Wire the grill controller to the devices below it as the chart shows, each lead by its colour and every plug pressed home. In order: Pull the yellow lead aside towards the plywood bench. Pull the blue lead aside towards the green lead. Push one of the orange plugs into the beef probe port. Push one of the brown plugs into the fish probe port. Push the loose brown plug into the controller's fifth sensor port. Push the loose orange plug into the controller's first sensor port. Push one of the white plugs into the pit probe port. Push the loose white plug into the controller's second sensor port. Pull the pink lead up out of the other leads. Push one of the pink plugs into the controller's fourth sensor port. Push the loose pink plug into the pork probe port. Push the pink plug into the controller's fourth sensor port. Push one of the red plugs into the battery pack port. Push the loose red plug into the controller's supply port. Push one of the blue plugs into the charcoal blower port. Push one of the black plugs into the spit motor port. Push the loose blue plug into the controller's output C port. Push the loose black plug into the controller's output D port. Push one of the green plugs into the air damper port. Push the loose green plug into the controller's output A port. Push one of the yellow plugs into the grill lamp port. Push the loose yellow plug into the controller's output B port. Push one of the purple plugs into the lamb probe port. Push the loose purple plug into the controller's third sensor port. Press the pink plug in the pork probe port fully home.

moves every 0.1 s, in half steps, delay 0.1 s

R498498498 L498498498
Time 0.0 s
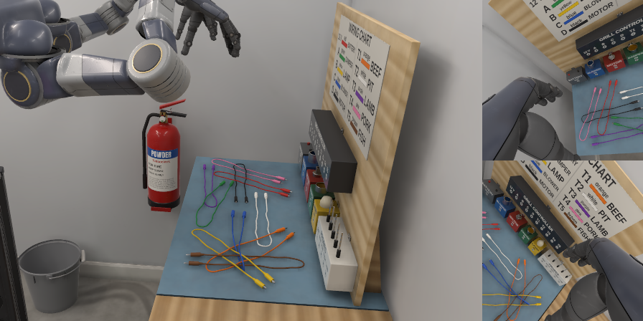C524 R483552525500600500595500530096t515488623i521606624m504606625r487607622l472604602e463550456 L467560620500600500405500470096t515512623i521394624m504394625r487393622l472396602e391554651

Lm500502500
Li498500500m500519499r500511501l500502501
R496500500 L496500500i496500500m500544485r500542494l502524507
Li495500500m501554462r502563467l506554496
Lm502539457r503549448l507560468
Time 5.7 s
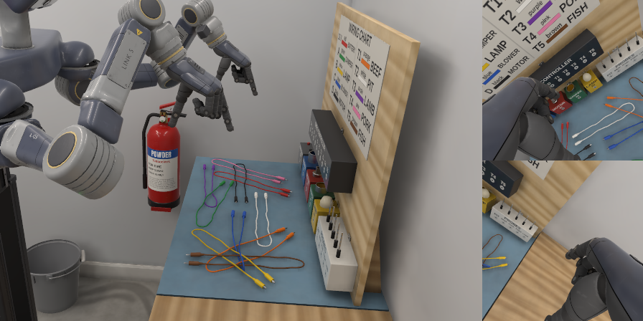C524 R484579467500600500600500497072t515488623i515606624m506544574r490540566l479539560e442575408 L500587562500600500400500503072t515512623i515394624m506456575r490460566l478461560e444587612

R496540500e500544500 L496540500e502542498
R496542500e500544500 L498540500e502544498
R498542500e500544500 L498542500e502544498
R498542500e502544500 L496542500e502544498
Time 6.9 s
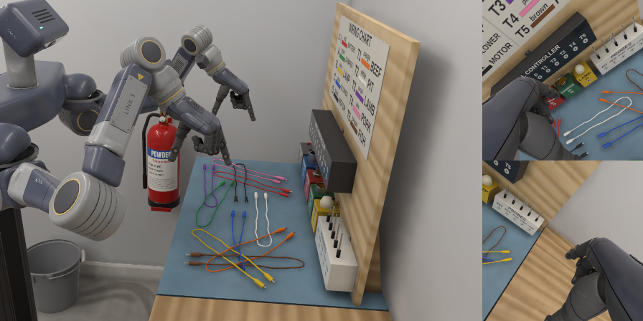C524 R484597467500600500600500497072t515488623i515606624m506544574r490540566l479539560e442595408 L500606562500600500400500503072t515512623i515394624m506456575r490460566l478461560e445607612

hold
R516516501492488497500t500505501i500495501e495502491 L509510489496514502500t500495501i500505501e498506504
R534534503484472497500t500512501i500489501e489504485 L520522476490530503500t500488502i500511502e495514506
R548550506478460494500t500513501i500488501e486504483 L531532465484544503500t500487501i500512501e503536494
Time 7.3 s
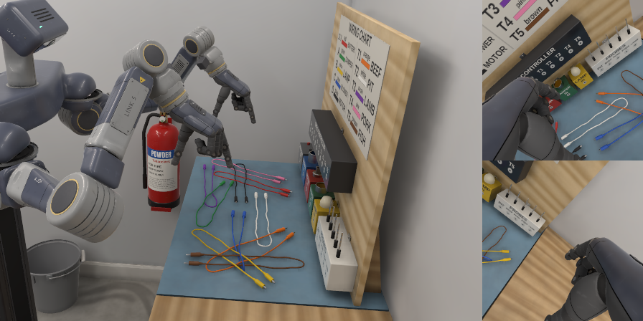C524 R486600467501600496600499503066t515491624i515602625m506544574r490540566l479539560e442595408 L502607560499600498401499510067t515509624i515398625m506456575r490460566l478461560e444608612

R558560507475454490500t500511498i500486493e488512483 L540542456478554500500t500489498i500513494e514558483
R563566510471448485500t500510492i500487486e497530490 L543552448472560495500t500490492i500511489e514574475
R567566510470444481500t500513484i500488484e505546494 L539562447471562491500t500488485i501512483
R565564514470442477500t501510485i501490490e504548496 L529574446469562489500t501490485i501511488
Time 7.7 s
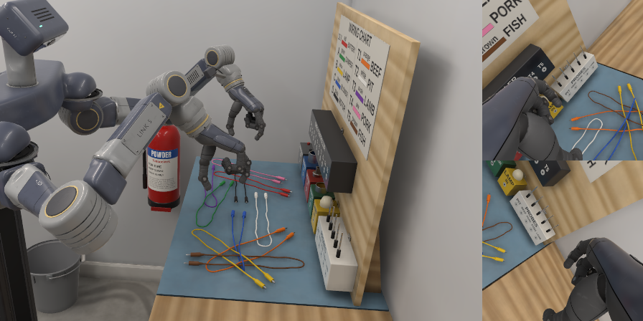C524 R500613468513597478592496539039t515508619i515582615m506544574r490540566l479539560e440598405 L511617549495598482413505550041t515492620i516417617m506456575r490460566l478461560e446619609

R561560516470444473500t501511490i501489496 L513584449469560489500t501489490i501511494
R556556519471446469500t501511496i501490499 L484598456475564492500t501489495i501510499
R552550523471446465500t501510499i501494500 L457606466487566493500t501490498i501505500
R546542528473446461500t500504500i500499500 L439606484503566492500t501491499i501505500
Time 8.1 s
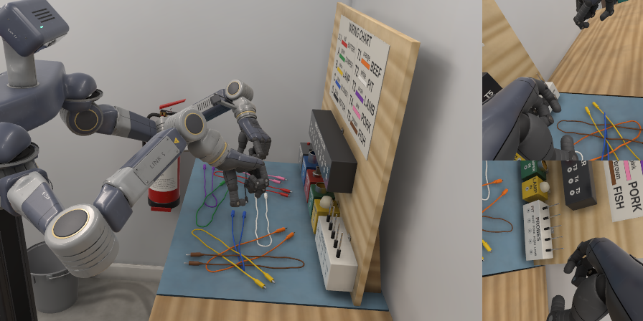C524 R515626471543584468567494574018t517522607i517569608m506544574r490540566l479539560e440608404 L511637538488593466447522582019t517478607i517431608m506456575r490460566l478461560e447638602

R541536532478448460500t500501499i501496498m500500499r500500498l500500499e489548493 L434602500515566489500t500501500i500502499e489528491
R533528537480450456500t499496500i500498500m501500500r500500499e487544491 L443602511521564486500t500499499i501508497m500500498r500500498l501500498e492514495
R522518542484450454500t500502500i500498500m500500501 L460602516524562480500t500501500i500502500m500500499r499500500l501500500e499510492
R512508547489452451500t500502500i500499500m500500501r500500501 L481598514522556476500t500497500m500500501r500500501e501510488
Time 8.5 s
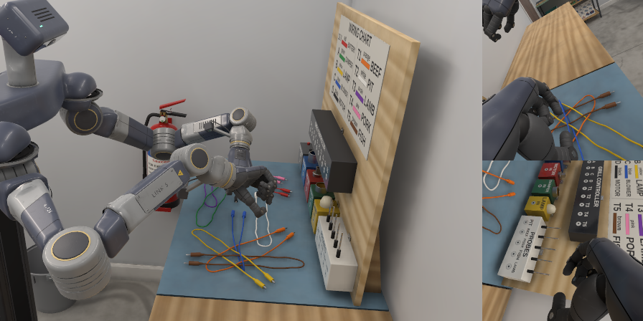C524 R526633480580557481527494596016t516524606i517566608m507544574r490540565l479539559e437620402 L497664540485598488500512599012t517474606i518437606m506456573r490460565l479461559e443647598

R504500549493454449500t501508498i501492497m500500498r500500499l500500499 L495590512516550475500t500498500i500501501m500500501r500500501e503508488
R487488551499456448500t501502500i500499500m500500499r500500501l500500501 L501574506512540481500t500492497i501508497m500500498r500500497l500500498
R473478552505456446500t500503499i500498499r500500499l500499500 L504552504507528485500t500499500i500501500m500499500r500500499l500500499
R457466548513458447500t500499501i499504502m500500501r500500501l500500501 L502526502503514490500t500500501i499497501m500500501r500500501l500500501
